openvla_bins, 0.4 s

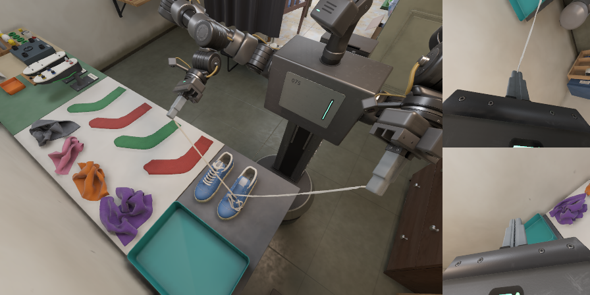R -151 -101 628, -50 84 -21, -58 -14 80, 1. L 267 67 353, -43 89 18, 87 35 35, 0. Base. Camera 920, -4 -56 -83

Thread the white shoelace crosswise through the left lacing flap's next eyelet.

125 123 126 125 131 134 0 128 128 128 128 128 128 1 128 128 128
